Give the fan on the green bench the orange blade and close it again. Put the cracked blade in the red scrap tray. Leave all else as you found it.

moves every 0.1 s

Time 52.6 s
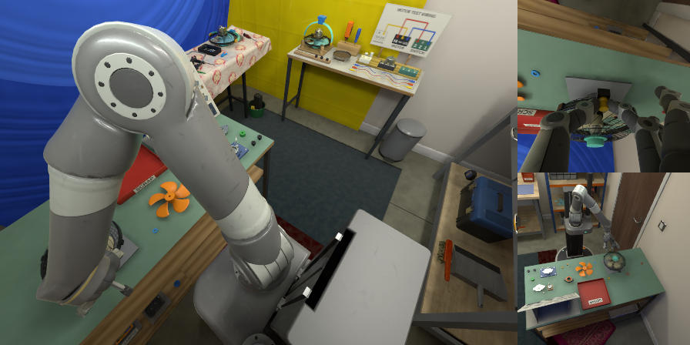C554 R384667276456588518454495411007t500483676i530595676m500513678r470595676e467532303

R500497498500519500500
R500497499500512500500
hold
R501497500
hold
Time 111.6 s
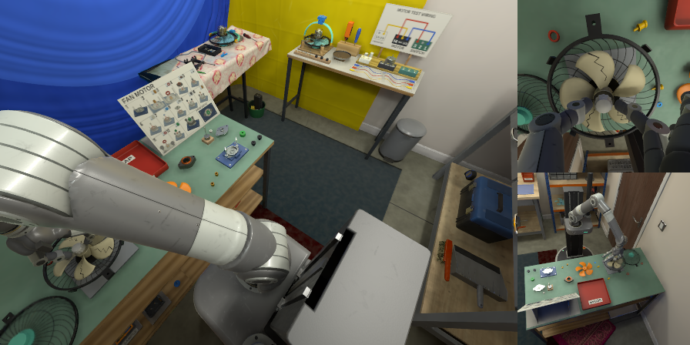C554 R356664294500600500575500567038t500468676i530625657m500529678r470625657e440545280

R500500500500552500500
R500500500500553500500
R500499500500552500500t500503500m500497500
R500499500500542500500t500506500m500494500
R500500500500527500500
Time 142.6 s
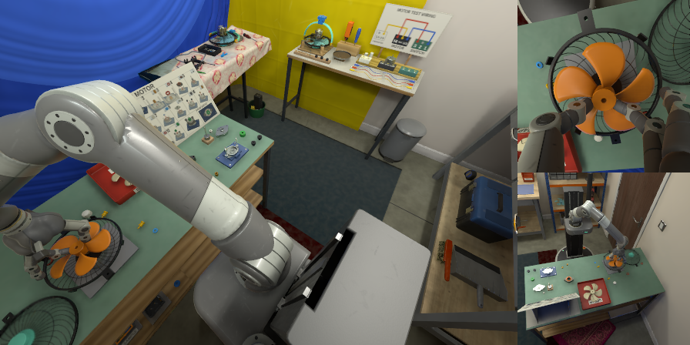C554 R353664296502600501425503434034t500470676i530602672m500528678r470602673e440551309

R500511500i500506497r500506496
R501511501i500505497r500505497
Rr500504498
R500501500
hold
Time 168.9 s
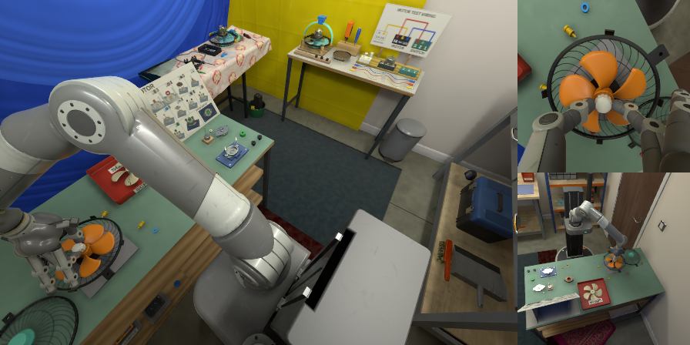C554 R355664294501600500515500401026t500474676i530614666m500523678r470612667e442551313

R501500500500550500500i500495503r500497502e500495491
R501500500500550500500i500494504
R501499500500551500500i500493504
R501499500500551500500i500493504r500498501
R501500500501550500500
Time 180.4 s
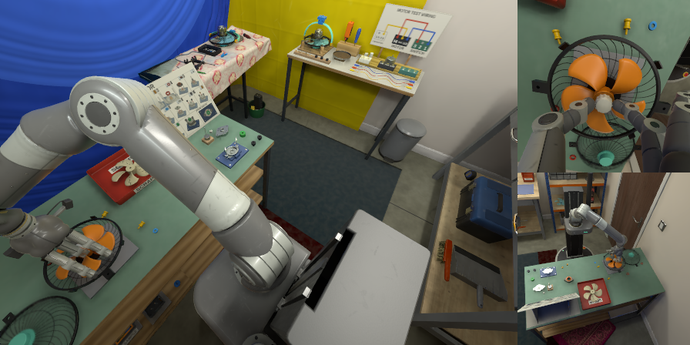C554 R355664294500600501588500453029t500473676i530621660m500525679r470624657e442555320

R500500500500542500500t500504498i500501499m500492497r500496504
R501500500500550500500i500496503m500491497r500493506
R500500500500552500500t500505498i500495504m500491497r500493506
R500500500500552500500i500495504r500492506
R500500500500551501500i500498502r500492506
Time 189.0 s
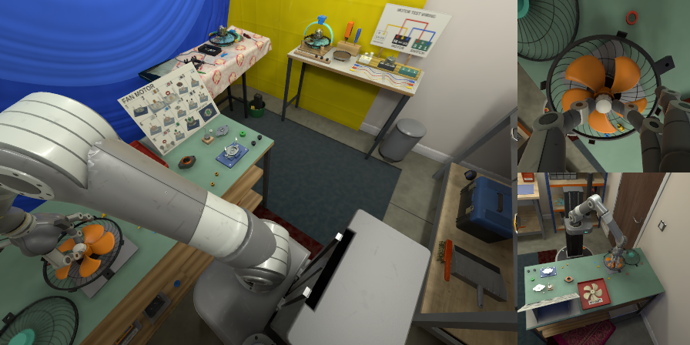C554 R355665294500600500464500593025t500474675i530595676m500523678r470595676e440545289

hold
hold
R500499500500508500500
R500499500500518500500
R501499499500530500500
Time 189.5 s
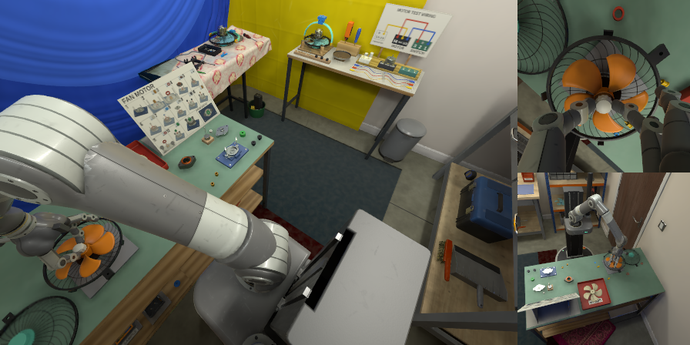C554 R355664294500600500483500599026t500474675i530595676m500523678r470594676e440545287

R501500500500540499500
R503500500500543499500
R502499500500538500500
R502499499500523500500
hold
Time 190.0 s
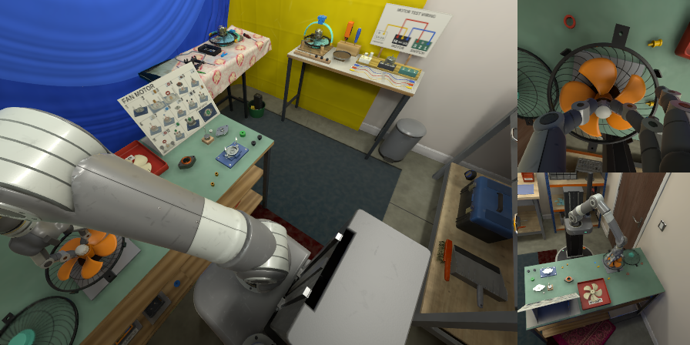C554 R355665294500600500542500591020t500477674i530595676m500520678r470594676e440545282

hold
hold
R501499499500508500500
R501499499500517500500
R502500498500529500500t500508498m500483493
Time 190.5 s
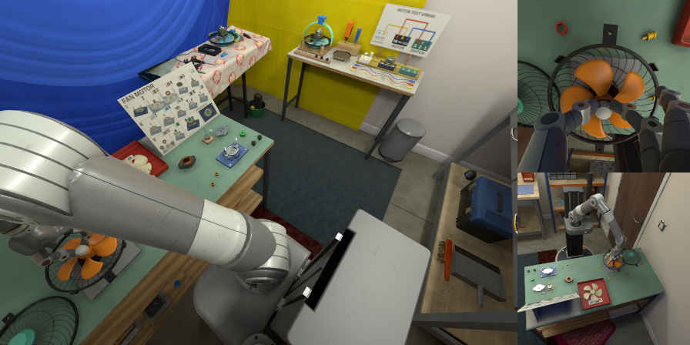C554 R355665295500600500558500581017t500479674i530595676m500520678r470594676e440545281

R502499497500540500500
R501499497500542500500t500506499
R501499496500537500500
R500499496500522500500t500501500m500489496
R499498496500508500500t500497501i500499500m500494498
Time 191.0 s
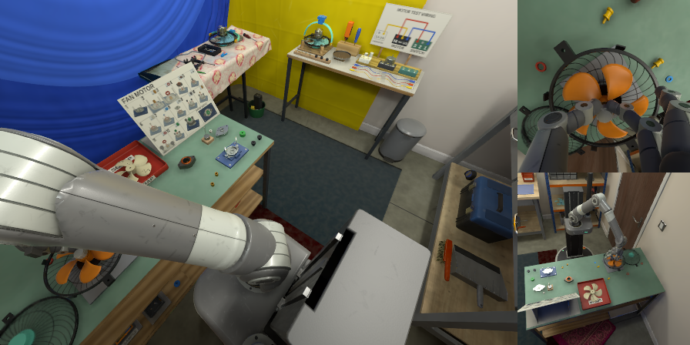C554 R356665295500600500594500534007t500484673i530595676m500514676r470594676e439546276

Rt500495502m500498499
Ri500501499m500501500r500502499
Rt500492502i500525485m500510502r500524486
Rt500485502i500524486m500520502
Rt500487501i500519488m500521501r500520487
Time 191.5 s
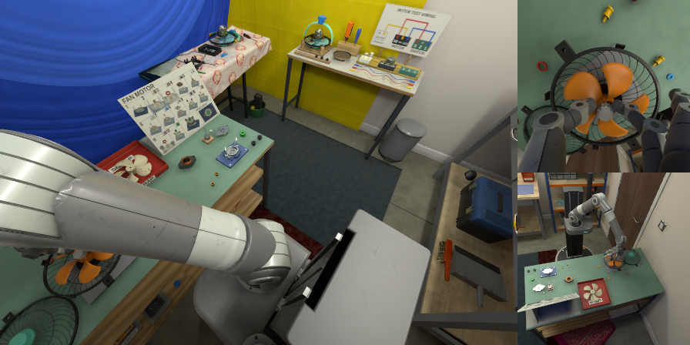C554 R355664294500600500594500534033t500472676i530615664m500528678r470615665e439546275

R499499501i500511492m500512500r500512490
R499497502i500508494m500501500
R500492502
R500488502500499500500m500497500
R500485501500497500500m500498500
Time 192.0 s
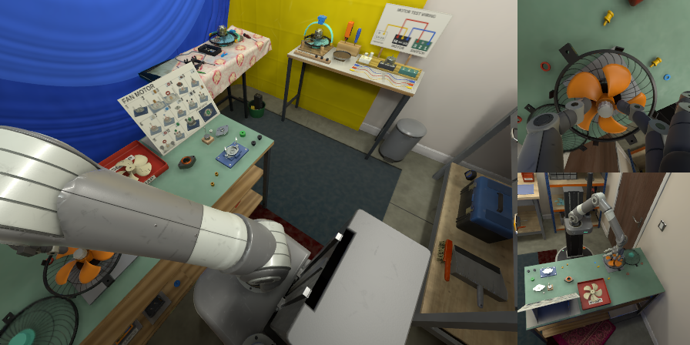C554 R355660295500600500594500535044t500466676i530624658m500533678r470624657e440545275

R500485500500493500500
R500490500500487499500
R500496501500479499500
R500500500500466500500
R501500500500453500500
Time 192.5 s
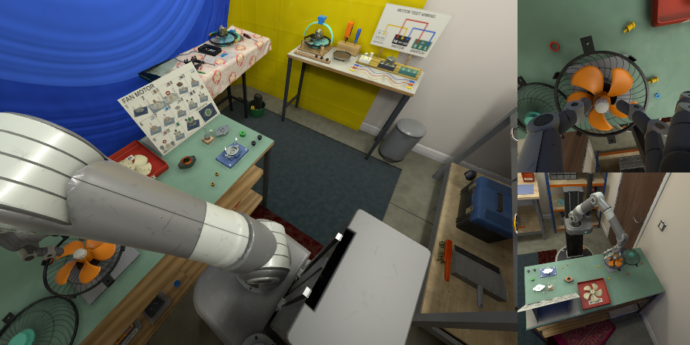C554 R355657295500600501569499572043t500466676i530624658m500532678r470624657e442544278

R501500500500447500500
R499500500499449500500
R500500500499460500500
R500500500500474500500
R500500500500487500500
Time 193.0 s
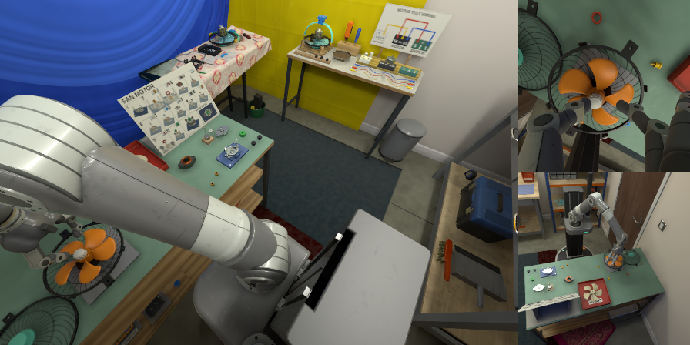C554 R355657295500600500503500600043t500466676i530624658m500532678r470624657e442543284

hold
hold
hold
hold
R501491500
R500483499t500495500m500504500
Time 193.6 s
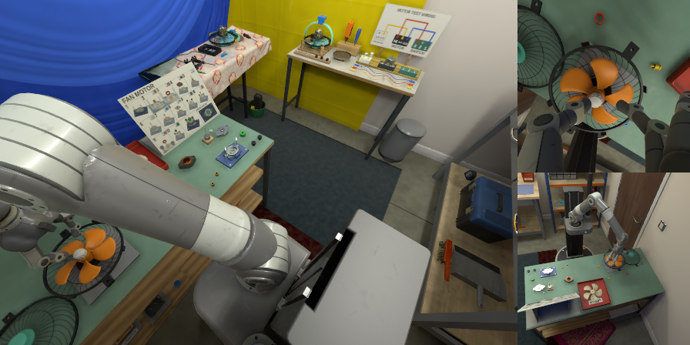C554 R355654295500600500502500600043t500466676i530624658m500532678r470624657e443543284

R499480495500497500500t500493500m500507500
R496483489500493500500m500506500
R492492479500489500500
R490503471501485500500
R489510467501482500500
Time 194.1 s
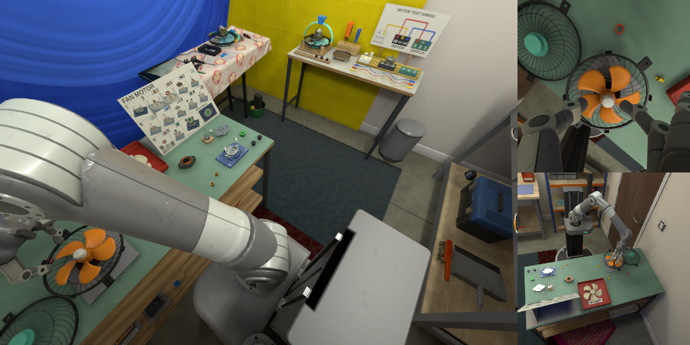C554 R351650284500600501482499598056t500460676i530624658m500539678r470624657e443542282

R488510468500482500500
R489510468500483500500
R489510469500483501500
R489511468500482501500
R489511468500482500500
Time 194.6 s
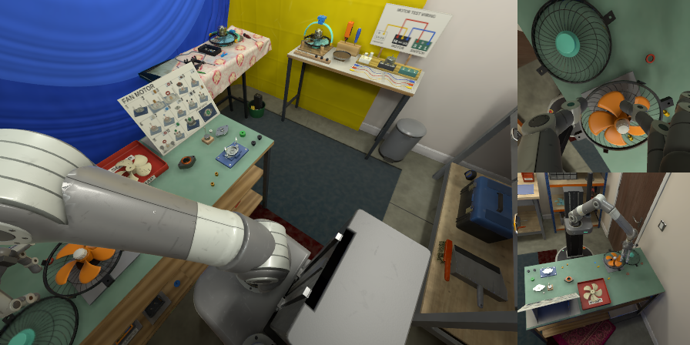C554 R345656267499600501450499587056t500460676i530624658m500539678r470624657e436548277

R489511468500483500500
R488511468500483501500
R489510468500483501500
R489510468500482501500
R489510468500482500500
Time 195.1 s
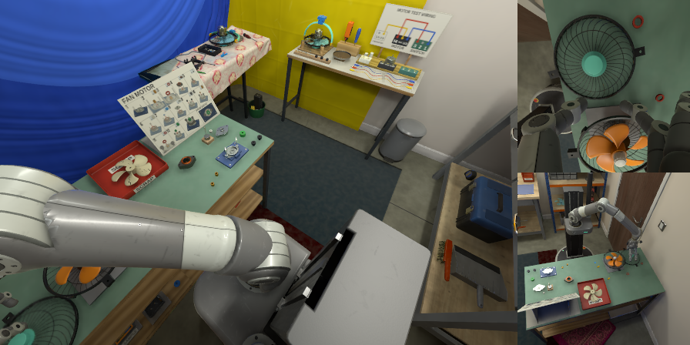C554 R338662249499600501424498565056t500460676i530624658m500539678r470624657e429556272

R489511469500483500500
R489514470500484501500
R490516473500485501500
R494516482500490501500
R497515491500495501500
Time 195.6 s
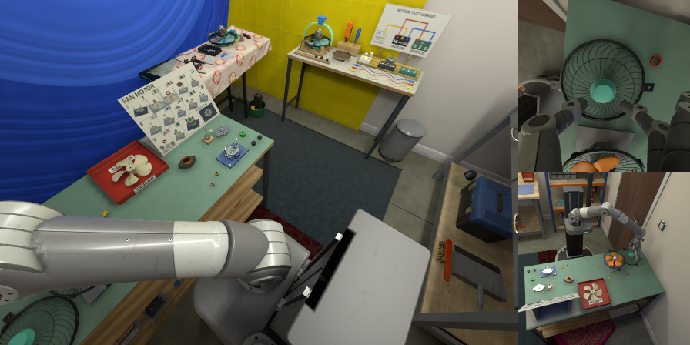C554 R334671236498600502410498543056t500460676i530624658m500539678r470624657e422566265

R499509497
hold
hold
hold
hold
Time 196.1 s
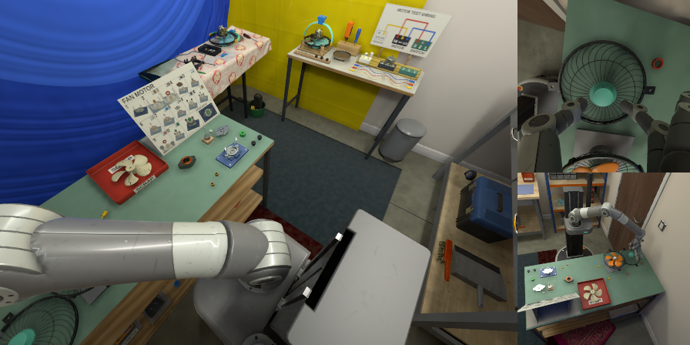C554 R333672235498600501410497543056t500460676i530624658m500539678r470624657e422567265

R500506500
R499512500
R499513500e495507504
R500511500e495506504
R501510501e497504501
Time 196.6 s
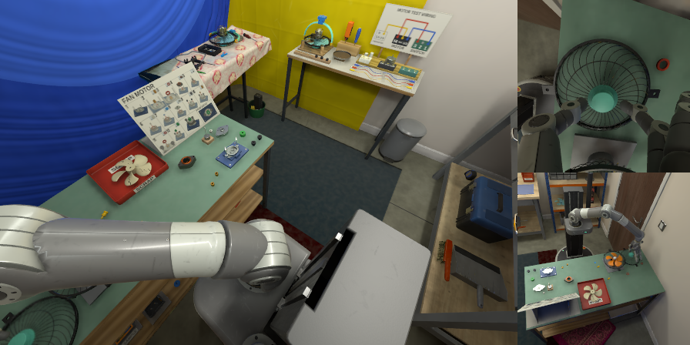C554 R333678235498600502410497543056t500460676i530624658m500539678r470624657e420569266

R500509501
R500506500
hold
hold
hold
Rt500504500m500496500
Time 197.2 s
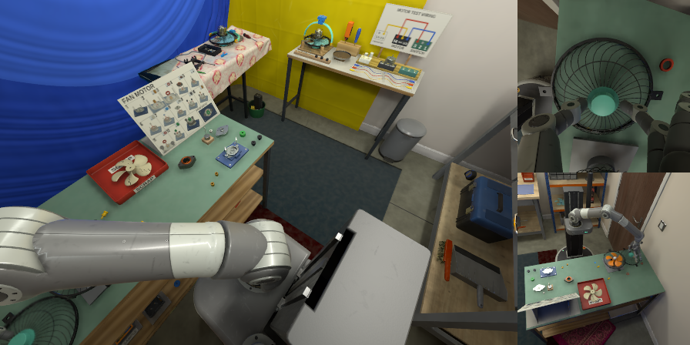C554 R333680235498600501410497543056t500460676i530624658m500539678r470624657e419570266

Rt500512500m500488500
Rt500512500m500488500
Rt500501500m500498500
Rt500504498i500499501m500490496r500498502
Rt500511496i500495504m500479492r500496504
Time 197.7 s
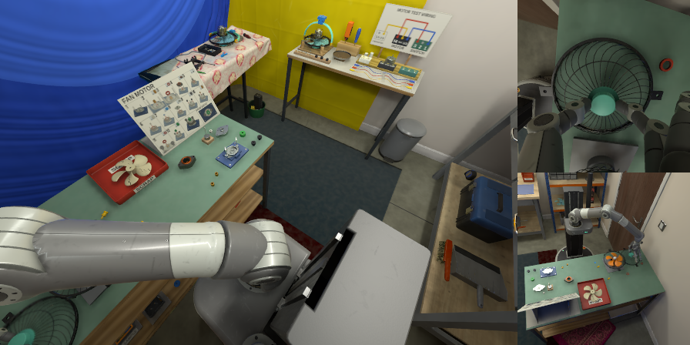C554 R333680235498600501410497543039t500467675i530623658m500529677r470624657e419570266

Rt500518494i500491507m500473490r500493506
Ri500492507m500476492r500492506
Rt500519494i500492506m500474491r500492506
Ri500492506r500492506
Ri500492505r500492505
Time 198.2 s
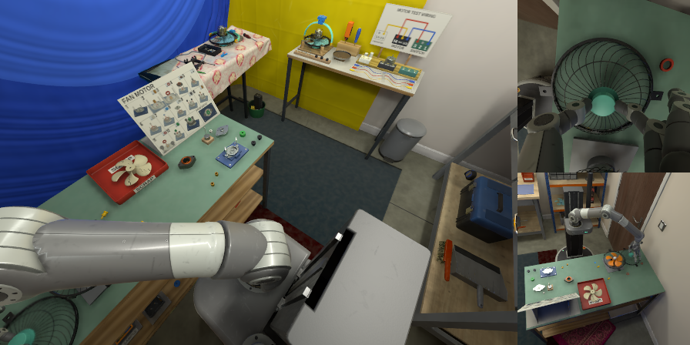C554 R333680235498600501410497543036t500469675i530610668m500528677r470612667e419570266

R500498500i500493505r500492505
R500491500i500494503r500492505
R502482500i500496502r500492505
R512478495i500499500r500492504
R524476490i500496502r500492504
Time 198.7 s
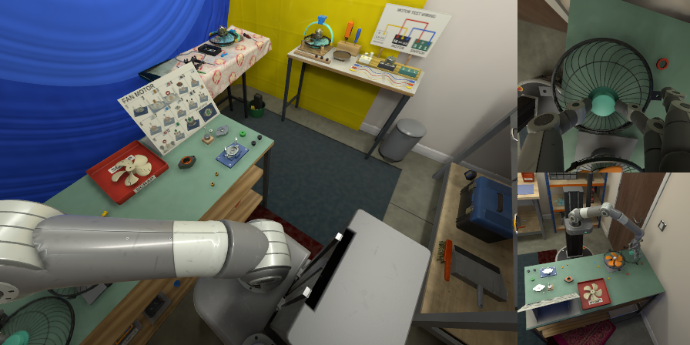C554 R337672233498600501410497543036t500469675i530604672m500528677r470600674e422566266

R533473485
R538469483
R541468484500500499500i500496502r500498501
R541468489
R537468504500501499500
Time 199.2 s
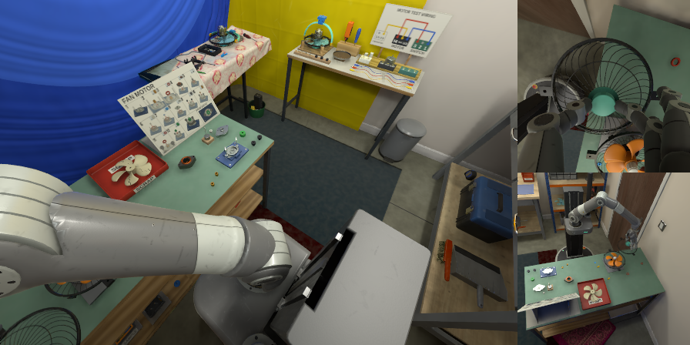C554 R358656226497600501410497543036t500469675i530598675m500528677r470595676e438548266

R531468520500502499500
R520474537500503499500
R509482548500504499500
R500488554500504499500
R495491555500504499500
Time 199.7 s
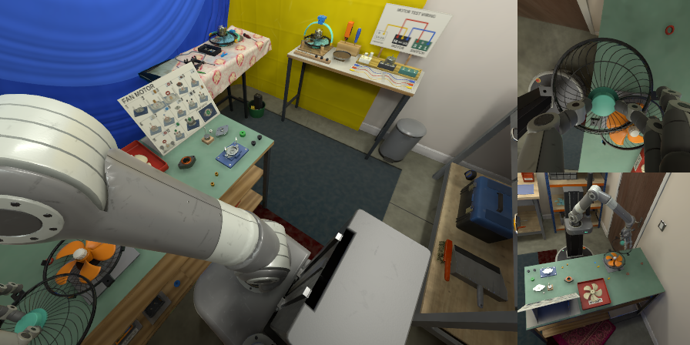C554 R364645249497600501413497548036t500469675i530597676m500528677r470595676e453536274

R492493554500504499500
R491495554501503499500
R491495554501503499500
R491496553500503500500
R492498551500503500500
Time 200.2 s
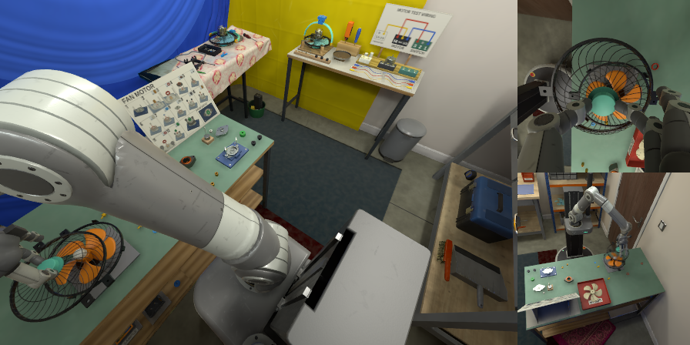C554 R360642278498600501416498554036t500469675i530597676m500528677r470595676e453536283

R493502546501503500500
R494507531501502500500
R497511516
R499509506
R501503501500501500500
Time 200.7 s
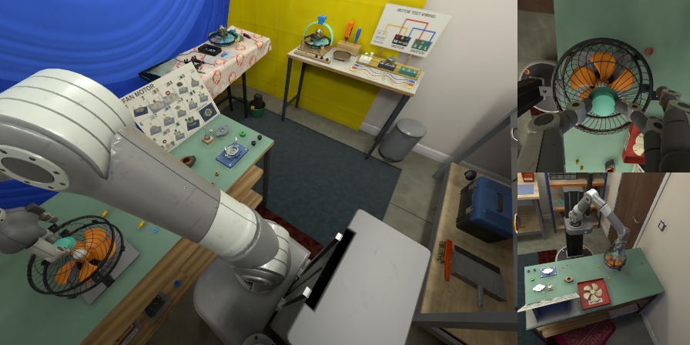C554 R358646290499600501417498556036t500469675i530597676m500528677r470595676e450538288

hold
hold
R499507500
R499515499
R500517499
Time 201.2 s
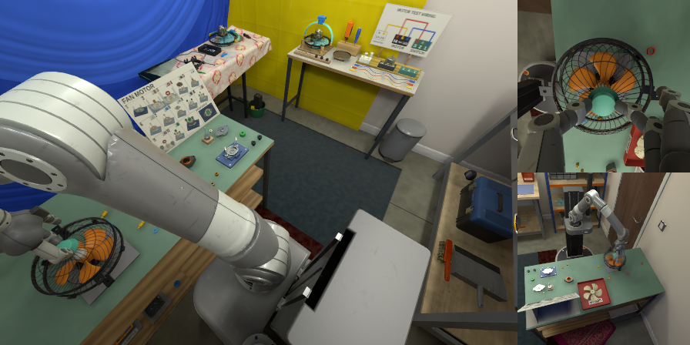C554 R358650290499600501417498556036t500469675i530597676m500528677r470595676e449539288

R500514500
R500511500
R500510500
R500509500500499501500
R501508500
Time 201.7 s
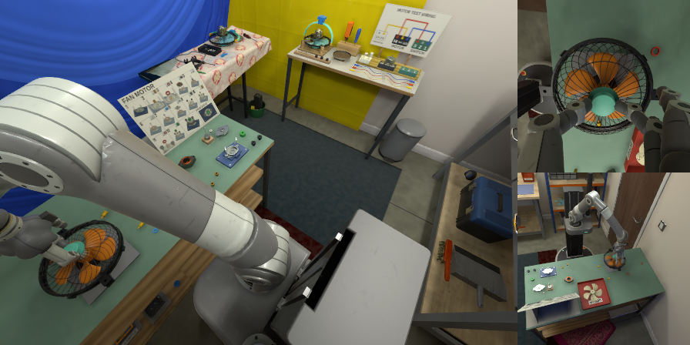C554 R357656290498600501417498556036t500469675i530597676m500528677r470595676e446541288

R501505501
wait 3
Rt500510498i500499500m500487497
Rt500499500i500499500m500499500
Rt500498500i500501500m500501500
Rt500497500i500501500m500502500
Rt500497500m500503500
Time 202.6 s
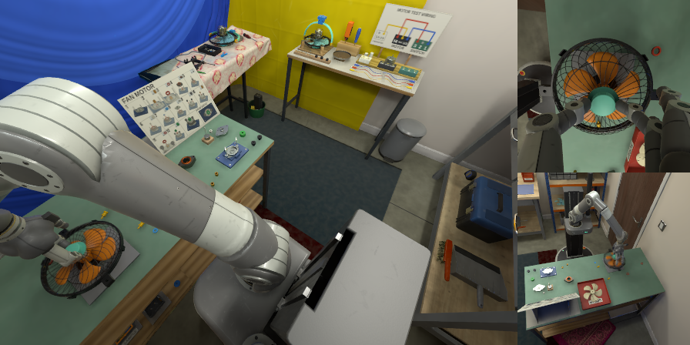C554 R358657290498600501417497556042t500466675i530598676m500531677r470595676e446541289

Rt500493500i500507496m500507500r500508496
Rt500494500i500515491m500507500r500519490
Ri500520487r500520488
Ri500516489m500503500r500515489
Ri500512490r500506495
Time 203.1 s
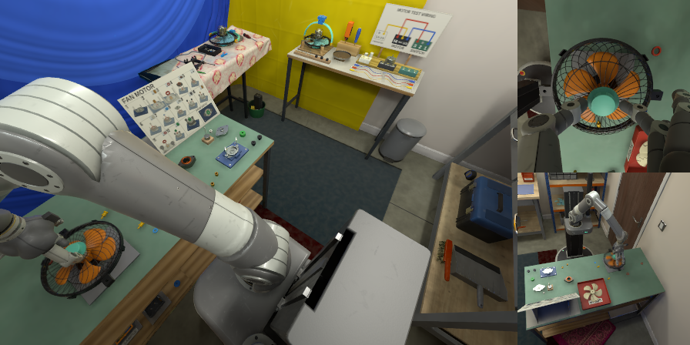C554 R358657290498600501417497556055t500460675i530618663m500538678r470613666e446541289

Rt500499501i500508494r500507495
R500499500
Ri500503498
R500499500r500507494
R500495500
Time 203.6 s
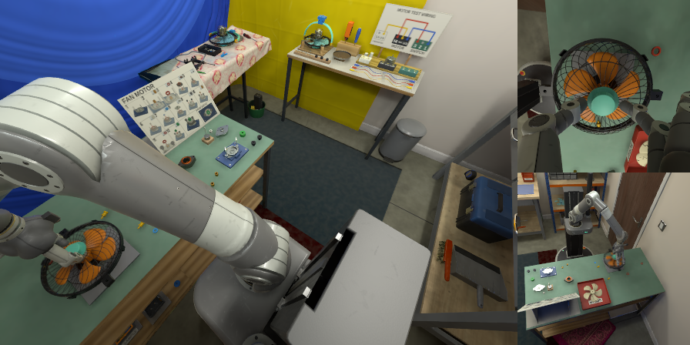C554 R358656290498600501417497556056t500459676i530625657m500538678r470622659e446541289

R500488500
R500484500
R500484500
R501489500
R501495500
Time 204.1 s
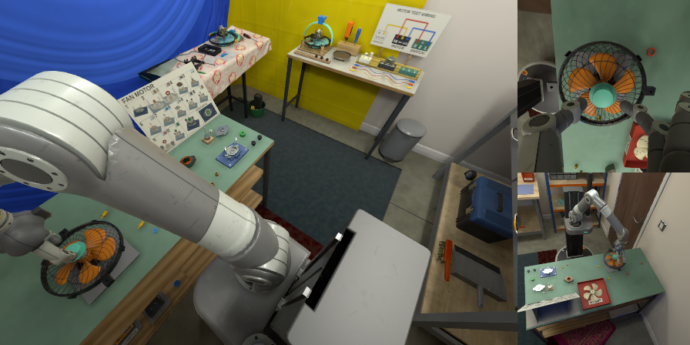C554 R358649290498600501417497556056t500459676i530624658m500538678r470625657e449539288

hold
hold
R500492500
R500484501t500505500m500497501
R504481505498500501500t500513500m500489501
